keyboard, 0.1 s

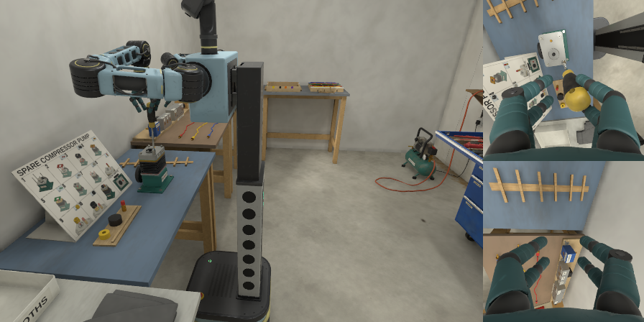R -429 343 1501, -35 93 14, -94 -34 -8, 46, tips 18 -31 131, 19 31 131, -19 31 131, -19 -31 131. L -384 287 1138, 0 100 0, 96 0 -28, 32, tips 20 25 131, 19 -23 131, -19 -24 131, -19 25 131. Base. Camera 667, 0 42 91, 100 0 0

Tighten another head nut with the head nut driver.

L> f1 z3 thumb -1 0 0
